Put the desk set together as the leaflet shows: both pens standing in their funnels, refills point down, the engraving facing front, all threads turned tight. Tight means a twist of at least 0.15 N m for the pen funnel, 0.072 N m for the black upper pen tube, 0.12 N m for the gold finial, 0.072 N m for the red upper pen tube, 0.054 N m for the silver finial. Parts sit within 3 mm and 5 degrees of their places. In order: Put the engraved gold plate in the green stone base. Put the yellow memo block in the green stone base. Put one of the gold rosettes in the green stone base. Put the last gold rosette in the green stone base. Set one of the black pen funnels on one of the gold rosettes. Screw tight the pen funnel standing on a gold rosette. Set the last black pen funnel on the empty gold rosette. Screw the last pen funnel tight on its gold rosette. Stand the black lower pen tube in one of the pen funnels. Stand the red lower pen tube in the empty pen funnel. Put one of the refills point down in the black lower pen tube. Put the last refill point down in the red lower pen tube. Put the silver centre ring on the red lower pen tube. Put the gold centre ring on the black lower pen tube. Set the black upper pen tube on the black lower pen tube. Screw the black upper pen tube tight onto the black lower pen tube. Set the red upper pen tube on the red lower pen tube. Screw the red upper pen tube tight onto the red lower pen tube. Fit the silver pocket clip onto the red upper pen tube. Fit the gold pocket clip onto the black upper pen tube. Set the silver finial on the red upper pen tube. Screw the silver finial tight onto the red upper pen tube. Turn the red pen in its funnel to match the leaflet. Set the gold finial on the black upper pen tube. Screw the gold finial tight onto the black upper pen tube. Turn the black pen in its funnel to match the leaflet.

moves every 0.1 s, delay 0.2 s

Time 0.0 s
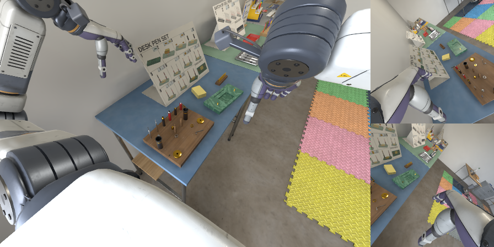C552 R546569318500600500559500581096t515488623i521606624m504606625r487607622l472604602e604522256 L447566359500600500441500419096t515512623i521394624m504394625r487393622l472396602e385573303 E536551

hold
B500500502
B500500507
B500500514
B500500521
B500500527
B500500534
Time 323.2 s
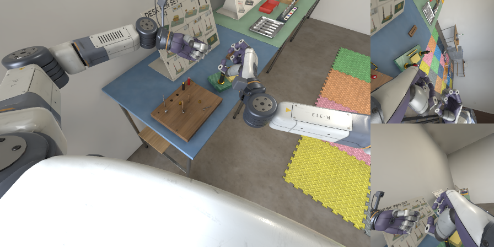C563 R536578356447534578554443561010t518529607i518565608m506543574r490540566l479539560e620566267 L525578366579490440446443439000t517461606i519449607m506456568r490458560l478460555e409567328 E522562

hold
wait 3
Li501502499
L499500500501502500500i500501499m500500501
L498500500503505501500t500502500i499496500m500500502r500500502l501500502e504504501
L496501499505508502500t500507501i498489500m500500505r500500503l501501504
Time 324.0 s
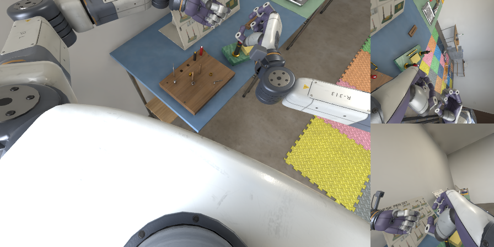C570 R543576355453534581558443558010t518529607i518565608m506543574r490540566l479539560e622564261 L534576366575490434442443442000t517461606i520449607m506456568r490458560l478460555e415565336 E526569

L493502499507511503500t500510501i498487501m500500505r500499503
L492501498509513503500m500501504r500500502
L492502498510515504500t500504499m500500502r500500502l500500502
L492502498510515503500
L492502498510516503500r500501501
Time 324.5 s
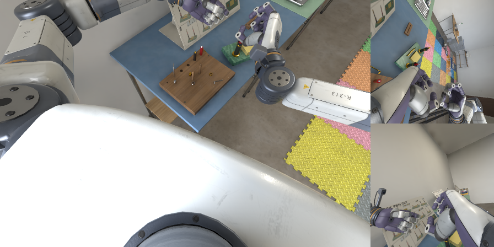C570 R543576355453534581558443558010t518529607i518565608m506543574r490540566l479539560e622564261 L530577365561502421434446447009t517470607i518436608m506457573r490458564l479461558e420564338 E526569

L492501497511516502500r500501501
L492502497511516501500
L492502497511516501500r500501501
L492502497511515501500
L492502496511516500500
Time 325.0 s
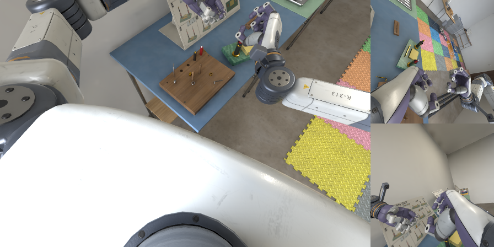C570 R543576355453534581558443558010t518529607i518565608m506543574r490540566l479539560e622564261 L525579363538519410423452457010t517470606i517435608m506456574r490459565l479461560e426563341 E526569

L491501496511516500500
L492501496511516499500
L492502496510515498500
L491502496511515498500
L491502496511516498500
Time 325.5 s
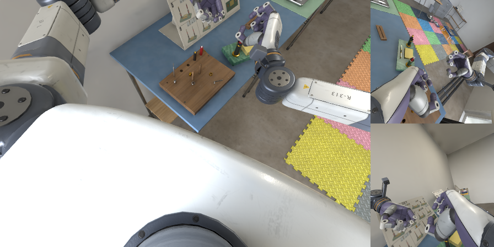C570 R543576355453534581558443558010t518529607i518565608m506543574r490540566l479539560e622564261 L519581361509540409412460474010t517470606i517435608m506456574r490460566l479461560e433560344 E526569

L492502495510516497500e506493502
L492502495510516497500e503491501
L491501495510516496500e501490501
L491502495510515496500
L491502495510515495500
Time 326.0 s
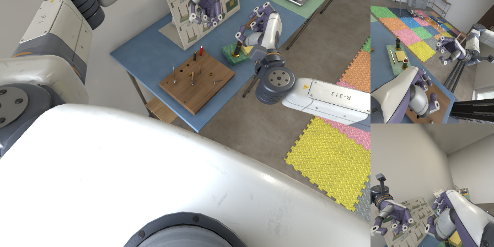C570 R543576355453534581558443558010t518529607i518565608m506543574r490540566l479539560e622564261 L513583359486557419405468494010t517470606i517435608m506456574r490460566l479461560e436556345 E526569

L490502495509516495500
L490502495509516495500
L490502495509515494500
L490502495509515493500
L490503495508515493500
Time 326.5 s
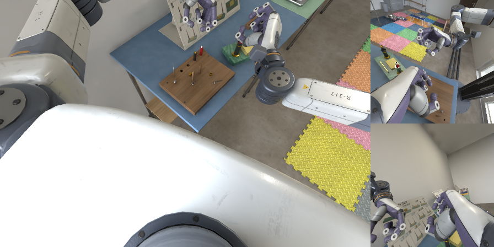C570 R543576355452534581558443558010t518529607i518565608m506543574r490540566l479539560e622564261 L508584357472571435404476515010t517470606i517435608m506456574r490460566l479461560e435555344 E526569

L490503494508516493500
L490502494507516493500
L489502495507515492500
L489503495507515492500e489499497
L489503495506516492500e488499496
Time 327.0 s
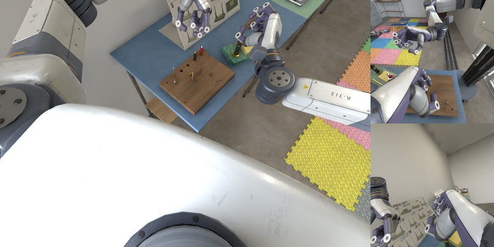C570 R543576355452534581558443558010t518529607i518565608m506543574r490540566l479539560e622564261 L502586354466585459410485542010t517470606i517435608m506456574r490460566l479461560e430556343 E526569

L489502495506516491500
L489502495505515491500
L488503495505515491500
L488504495504516490500
L489503495504515490500
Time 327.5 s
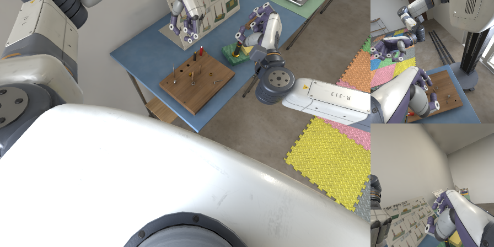C570 R543576355452534581558443558010t518529607i518565608m506543574r490540566l479539560e622564261 L496588353471593477422492562010t517470606i517435608m506456574r490460566l479461560e425557342 E526569

L489503495503514491500
L490502496503513492500
L492502497502511493500
L494502498501507495500
L496501499500504497500
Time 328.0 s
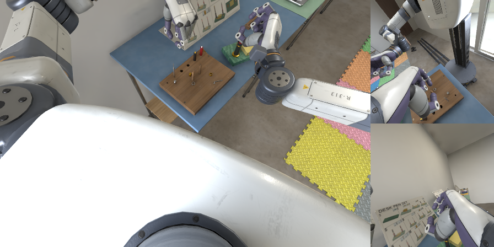C570 R543576355452534581558443558010t518529607i518565608m506543574r490540566l479539560e622564261 L491590350485598491443498582010t517470606i517435608m506456574r490460566l479461560e418559339 E526569

L499500500500502499500
L500500500
hold
hold
hold
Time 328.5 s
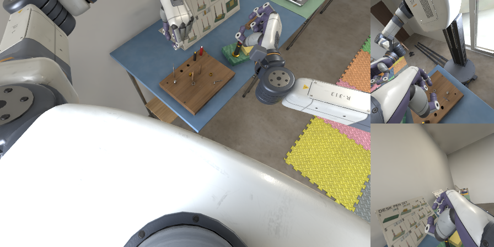C570 R543576355453534581558443558010t518529607i518565608m506543574r490540566l479539560e622564261 L489590350488599493448500585010t517470606i517435608m506456574r490460566l479461560e417559338 E526569

E497494
E485473
E469444
E455419
E451412
E460429
hold
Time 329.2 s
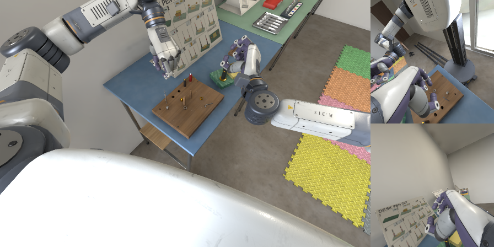C556 R527580356442534574550443565010t518529607i518565608m506543574r490540566l479539560e617568273 L474595343489599491437500578010t517470606i517435608m506456574r490460566l479461560e404564322 E518555

hold
hold
hold
hold
hold
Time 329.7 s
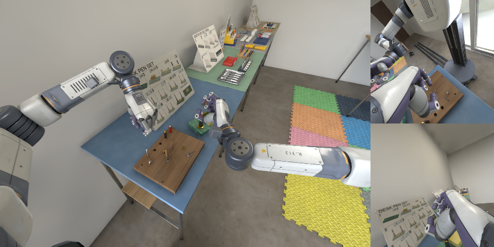C545 R513585356434534567543443570010t518529607i518565608m506543574r490540566l479539560e612573283 L461599338490599490429500570010t517470606i517435608m506456574r490460566l479461560e394568309 E512544

hold
R506500503497500499500
R512501507493499497500
R518501512489498495500e511476494
R521501514487498494500e513469493
R524501516486498493500e512466492
R526502517485498492500e510462492 Le500500500
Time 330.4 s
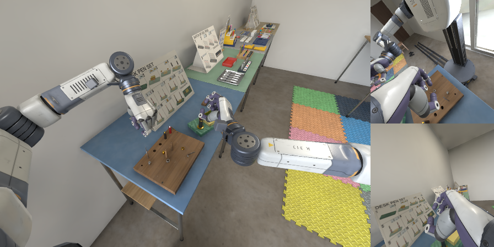C545 R517586358435542563539448576010t518529607i518565608m506543574r490540566l479539560e615567282 L461599338490599490429500570010t517470606i517435608m506456574r490460566l479461560e394568309 E512544

R527502517484498491500
R526502517484498491500
R526501517484498491500
R525502517484498490500
R526502517485498490500e481445501
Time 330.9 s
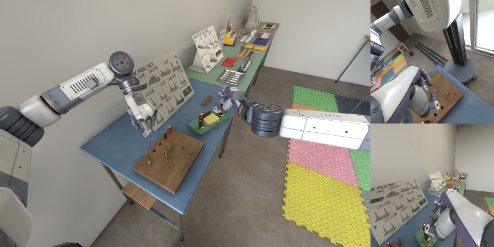C545 R532588368442569543529468590010t518529607i518565608m506543574r490540566l479539560e619543278 L461599338490599490429500570010t517470606i517435608m506456574r490460566l479461560e394568309 E512544

R526502517485498490500e475450504
R525501517486499489500e475464506
R523501517487499489500e480481508
R520502514489499491500e490499508
R517503512490498492500e497511508
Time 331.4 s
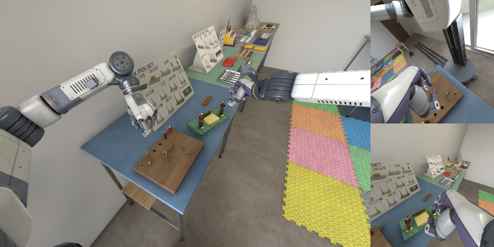C545 R547590376455587521522488597010t518529607i518565608m506543574r490540566l479539560e608522280 L462599338490599490429500570010t517470606i517435608m506456574r490460566l479461560e395568309 E512544

R513503508492498494500
R509502506495499496500
R504501503498500497500
hold
R500500500500500500500
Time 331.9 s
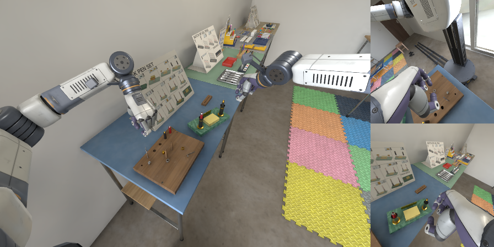C545 R554591381465593507519500598010t518529607i518565608m506543574r490540566l479539560e606526283 L461599338490599490429500570010t517470606i517435608m506456574r490460566l479461560e394568309 E512544

hold
hold
hold
R507502491
R516503483499500501500
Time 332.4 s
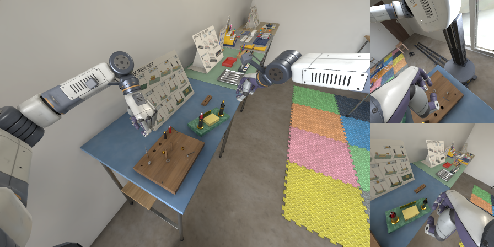C545 R554591381466594507519500598010t518529607i518565608m506543574r490540566l479539560e606526283 L461599338490599490429500570010t517470606i517435608m506456574r490460566l479461560e394568309 E512544

R525505475498500503500
R530507470498500503500
R534508466498501503500e535514467
R534509464497501503500e535516463
R535514463497500503500e531515462
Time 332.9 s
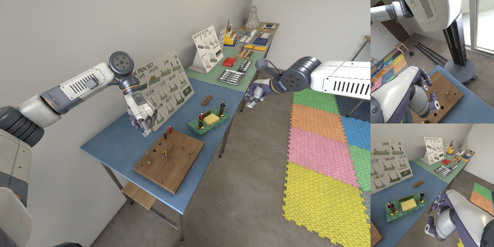C545 R565593369463593505519503598010t518529607i518565608m506543574r490540566l479539560e621529270 L461599338490599490429500570010t517470606i517435608m506456574r490460566l479461560e394568309 E512544

R533519464497500504500e526515463
R529526466497500504500e524524465
R524533470497500503500e520529470
R519541475497500503500e514526478
R513545480497501504500e508520487
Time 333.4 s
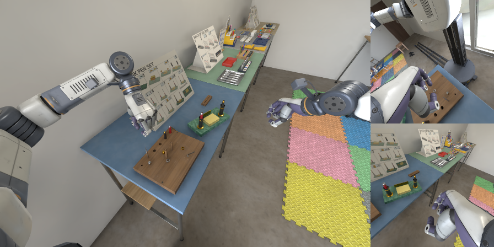C545 R583604350457590501520509598010t518529607i518565608m506543574r490540566l479539560e635541252 L461599338490599490429500570010t517470606i517435608m506456574r490460566l479461560e394568309 E512544

R506548485498501504500
R501550489498500503500e502524501
R499552493498500503500 Le499495500
R498552495498501503500
R496552495498501502500
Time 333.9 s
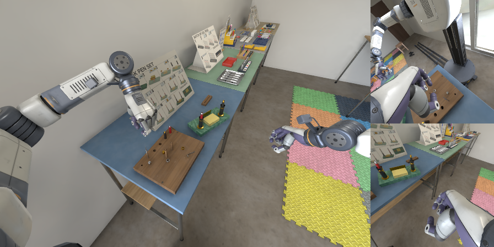C545 R587629341451587497520514597010t518529607i518565608m506543574r490540566l479539560e637552250 L462599338490599490429500570010t517470606i517435608m506456574r490460566l479461560e394567309 E512544

R495552495499501502500
R495552495499500502500e493531512
R496551495498500503500e492531511
R497552495498501503500e490531511
R497552496499501502500
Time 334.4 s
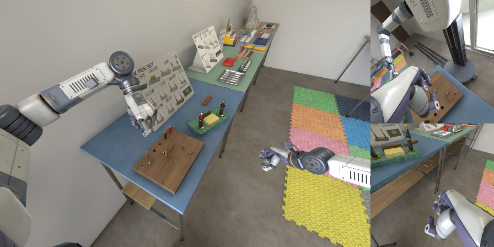C545 R584657338447584494519519596010t518529607i518565608m506543574r490540566l479539560e634567257 L462599338490599490429500570010t517470606i517435608m506456574r490460566l479461560e394567309 E512544

R497551496499501502500
R497551496499501502500
R497546496499501502500
R497541496499500502500
R499531497499500501500
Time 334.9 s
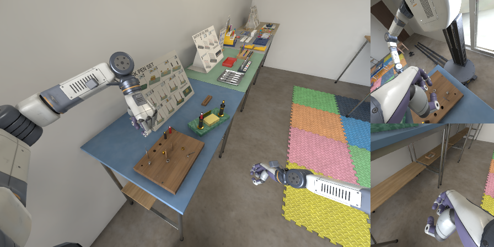C545 R582682336443582493519522596010t518529607i518565608m506543574r490540566l479539560e628584258 L461599338490599490429500570010t517470606i517435608m506456574r490460566l479461560e394567309 E512544

R499522497
R499511499
R500504499
hold
hold
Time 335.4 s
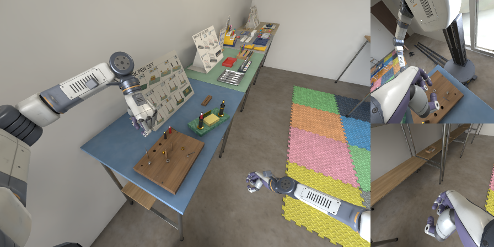C545 R581697334441581491519524595010t518529607i518565608m506543574r490540566l479539560e622599255 L461599338490599490429500570010t517470606i517435608m506456574r490460566l479461560e394567309 E512544

hold
R501496495499497499500 Le501505501
R502492488498493497500
R504489481497490495500
R504486477497488494500
R505484474497486493500
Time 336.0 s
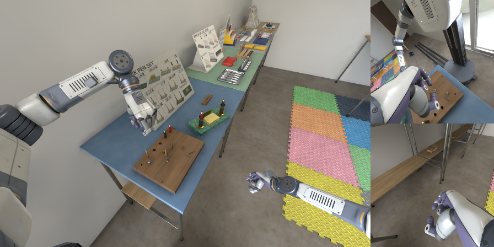C545 R582693330445582486514525596010t518529607i518565608m506543574r490540566l479539560e626593254 L461598337490599490429500570010t517470606i517435608m506456574r490460566l479461560e394567309 E512544

R505483472497484493500
R505483471497484493500
R504484471498484492500
R504483471498484492500e511478490
R505483470498484492500
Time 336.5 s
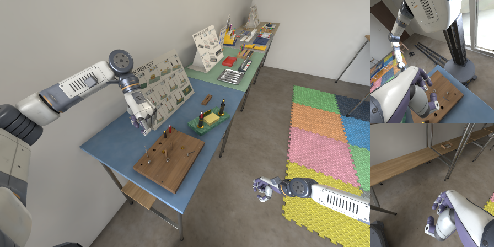C545 R586685315462588469491530595010t518529607i518565608m506543574r490540566l479539560e633582249 L461598338490599490429500570010t517470606i517435608m506456574r490460566l479461560e394567309 E512544

R505483470498484492500
R504483470499484492500
R504483470500484492500
R504484470500485492500
R504484470500485492500
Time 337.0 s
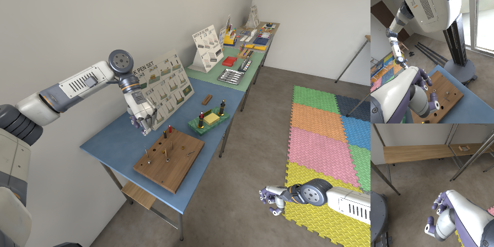C545 R589676299487591461469534589010t518529607i518565608m506543574r490540566l479539560e638572240 L461598338490599490429500570010t517470606i517435608m506456574r490460566l479461560e394567309 E512544

R504484470500485492500
R504485473501486493500
R503488477501488494500
R502491482500491495500
R502493487500493497500
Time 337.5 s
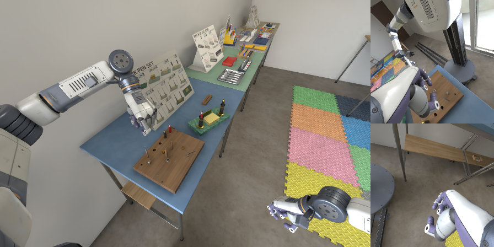C545 R592668284510592462453538579010t518529607i518565608m506543574r490540566l479539560e641567231 L461598338490599490429500570010t517470606i517435608m506456574r490460566l479461560e394567309 E512544

hold
R500499498500499500500
hold
hold
hold
L497498506503498498500
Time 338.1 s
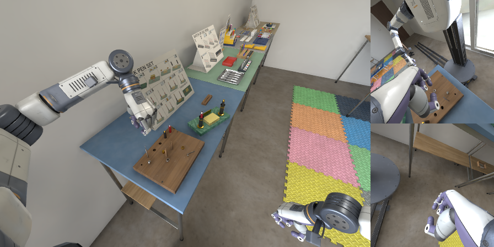C545 R593665278518591464446540574010t518529607i518565608m506543574r490540566l479539560e642565226 L461598338490599490429500570010t517470606i517435608m506456574r490460566l479461560e394567309 E512544

L493495513506496496500
L489493520509495493500
L488492524512494492500
L487491527514492492500
L486490528514492492500
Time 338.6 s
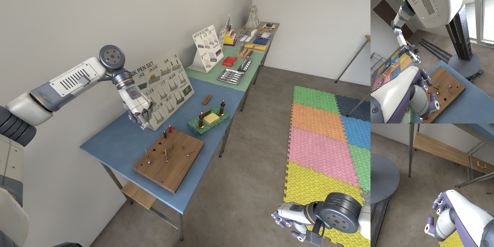C545 R593665278518591464446540574010t518529607i518565608m506543574r490540566l479539560e642565226 L458595346499600502424498565010t517470606i517435608m506456574r490460566l479461560e390566306 E512544

L485490529515492492500
L486491529515492492500
L486491529516492493500e488495488
L486491529516492494500
L487490528516492494500
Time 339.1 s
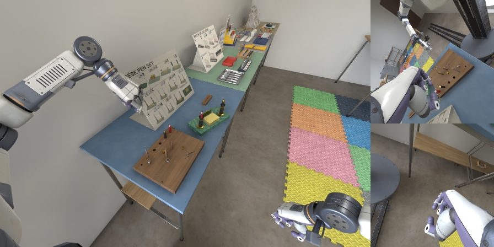C545 R593665279518591464446540574010t518529607i518565608m506543574r490540566l479539560e642566226 L451591361510596527415494553010t517470606i517435608m506456574r490460566l479461560e385565301 E512544

L487491527515492495500
L489493524514493496500
L491495520512494497500
L493496515509496498500
L496497510506497498500
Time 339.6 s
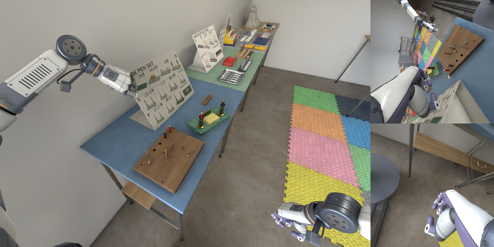C545 R593665278518591464446540574010t518529607i518565608m506543574r490540566l479539560e642566226 L444585377512582555408489537010t517470606i517435608m506456574r490460566l479461560e380565295 E512544

L498498505
hold
hold
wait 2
R497504502502496499500 L503498489498501503500
R493507505504492498500 L507496478495503506500
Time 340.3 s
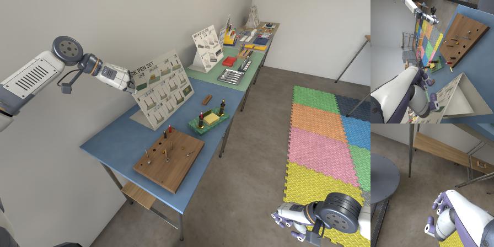C545 R593665278518591464446540574010t518529607i518565608m506543574r490540566l479539560e642566226 L443584380512579560407489534010t517470606i517435608m506456574r490460566l479461560e380565294 E512544

R490510507507489498500 L510493467492504509500
R487513509508487498500 L513492460490504511500
R486515510509485499500e497508516 L515491455489505513500
R486515510510484499500e497508515 L516491453489505514500
R486515511511484500500 L516491451489505515500e506487509
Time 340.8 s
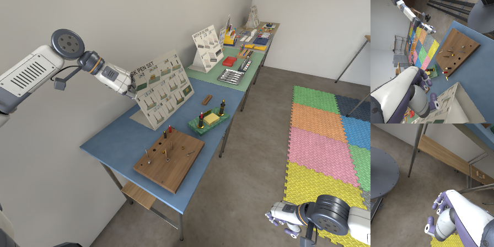C545 R589671283526594478435534567010t518529607i518565608m506543574r490540566l479539560e640569233 L448581364503587549411480541010t517470606i517435608m506456574r490460566l479461560e380561295 E512544

R485516511511484500500 L516491450490506515500e508487510
R486516511510484501500 L516491450490506515500
R486516511510484501500 L516492452491505515500
R487516511510484502500 L514493459492504514500
R487516511510484503500 L512494465493504512500
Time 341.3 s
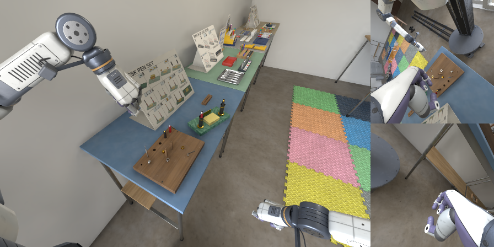C545 R581679290529596504417523550010t518529607i518565608m506543574r490540566l479539560e638575239 L455577337483592534423466554010t517470606i517435608m506456574r490460566l479461560e385556302 E512544

R487515510510484503500 L509495473495503509500
R487516511510484503500 L506497481497502506500e507490506
R487516511510484504500 L503499491
R488516511510484505500
R488516511509484505500 L500500500499500500500
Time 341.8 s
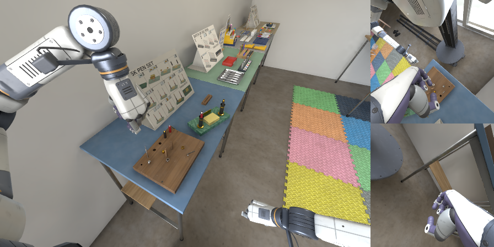C545 R573688297519594530404511526010t518529607i518565608m506543574r490540566l479539560e634582245 L460574322468591528433458561010t517470606i517435608m506456574r490460566l479461560e390551306 E512544

R488516513509484505500
R488516513508484506500
R488516512508484507500
R489516512508484507500
R489517512507484507500
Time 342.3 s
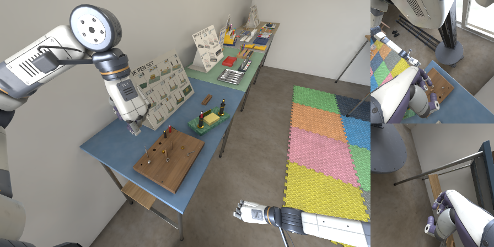C545 R566696304497588547400499497010t518529607i518565608m506543574r490540566l479539560e628588254 L460574322468591527433458562010t517470606i517435608m506456574r490460566l479461560e391551307 E512544

R488517513506484508500
R488517513506484508500
R490515512505486507500
R491513510504488507500
R493510508503490505500
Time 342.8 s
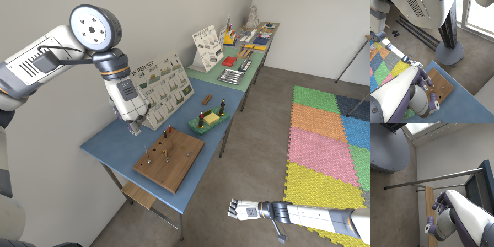C545 R559704310473580553406488469010t518529607i518565608m506543574r490540566l479539560e619596263 L460574322468591527433458562010t517470606i517435608m506456574r490460566l479461560e391551307 E512544

R495508506503493504500
hold
R499501501500499500500
hold
R500500500
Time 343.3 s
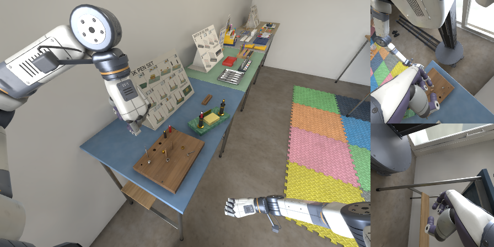C545 R556709314457574552413482454010t518529607i518565608m506543574r490540566l479539560e609604268 L460574322468591527433458562010t517470606i517435608m506456574r490460566l479461560e391551307 E512544

hold
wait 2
R500500501
R501499503499502500500
R502496508498505499500
R505492515496509498500
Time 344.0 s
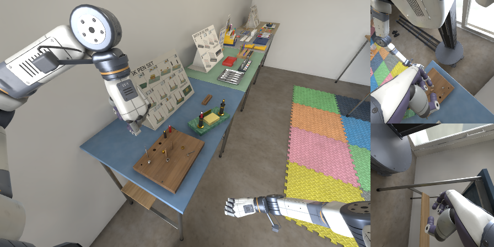C545 R556708314458575551413482455010t518529607i518565608m506543574r490540566l479539560e609603268 L460574322468591527433458562010t517470606i517435608m506456574r490460566l479461560e391551307 E512544

R507489520495512498500
R509485525493516498500
R511481529491520499500
R512477532489523499500
R514473533488527500500
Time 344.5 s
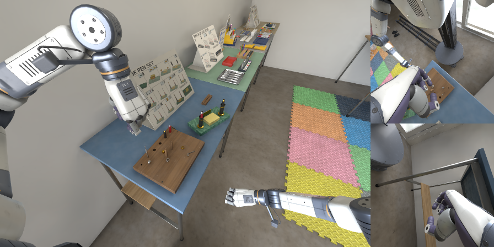C545 R560702326474582551404481481010t518529607i518565608m506543574r490540566l479539560e613597269 L460574322468591527433458562010t517470606i517435608m506456574r490460566l479461560e391551307 E512544

R515468532487530501500
R517463530485532503500
R517459527484535505500
R517456523483537507500
R515453518482539509500
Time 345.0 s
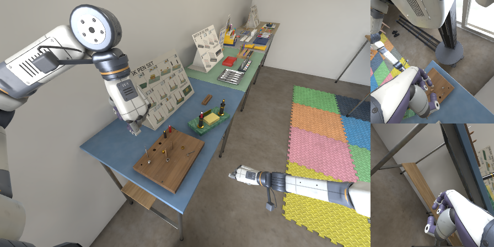C545 R570684342496594535411481541010t518529607i518565608m506543574r490540566l479539560e621582271 L460574322468591527433458562010t517470606i517435608m506456574r490460566l479461560e391551307 E512544

R514450512482540509500
R513448506483540509500e514467490
R513448501485539509500e512466490
R515447497487537507500e512466487
R516447493488535505500e511471485
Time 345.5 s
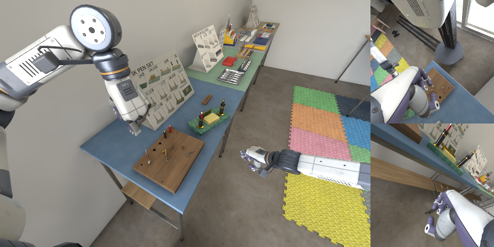C545 R577658346494600506466492594010t518529607i518565608m506543574r490540566l479539560e628564266 L460574322468591527433458562010t517470606i517435608m506456574r490460566l479461560e390551307 E512544

R516447490490533502500e509473484 Le500499500
R517448487492531500500e509474483 L500500500
R517449483494529499500e508476482
R516450478495528499500e507477481
R515453475496527498500e505480483
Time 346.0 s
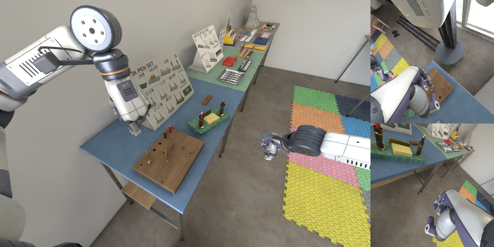C545 R586629339489599496527507596010t518529607i518565608m506543574r490540566l479539560e634550257 L460574322468591527433458562010t517470606i517435608m506456574r490460566l479461560e390551306 E512544

R515455473497525497500e505481482
R514460471497523497500
R513463470498522496500
R512466471499519496500
R511470472500517496500
